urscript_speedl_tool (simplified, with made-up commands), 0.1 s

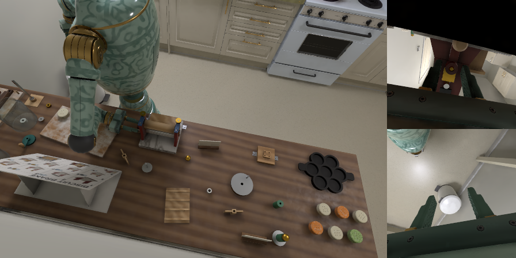R -606 863 1023, -18 98 -12, -77 -21 -60, 59. L -212 946 528, 97 14 -20, 20 0 98, 36. Base. Camera 1014, 7 87 48, 100 -8 0

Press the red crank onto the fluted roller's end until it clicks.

right: speedl(in_tool([0.000, 0.000, 0.000, 0.00, 0.00, 0.00]), a=5)
right: rq_move(118)
left: speedl(in_tool([-0.027, -0.004, -0.070, 0.00, 0.00, 0.00]), a=5)
left: rq_move(172)
set_base([0.000, 0.000, 0.00])
